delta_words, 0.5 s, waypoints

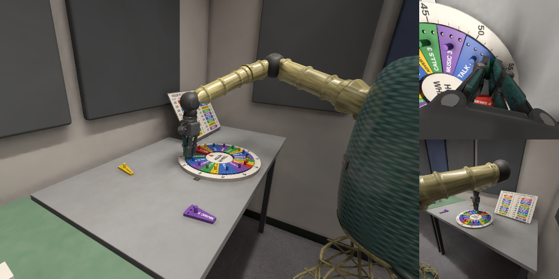R -75 376 880, 1 100 0, -75 1 67, 11. Camera 417, 2 33 94, 100 -5 0

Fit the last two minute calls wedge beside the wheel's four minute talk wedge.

R left 1 down 5 close 11
